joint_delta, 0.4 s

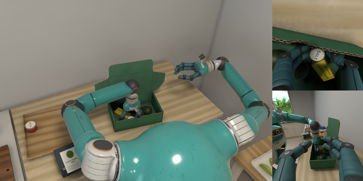R joints 40 62 -7 88 145 -79 19, 471 -229 272, 0 100 -8, 100 0 -1, 30, tips 0 -24 145, 12 22 146, -12 23 147. L joints 84 33 -68 94 76 -91 -4, 449 20 28, 0 0 -100, -16 99 0, 44, tips 0 31 145, 12 -30 146, -12 -30 147. Torso joints 461. Base. Camera -389 269 1028, 71 -23 -67, -28 -96 3

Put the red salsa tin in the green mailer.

R500500499501500501501501t500500500i500500500m500500500 L551543556534570435502501t500500500i500500500m500500500
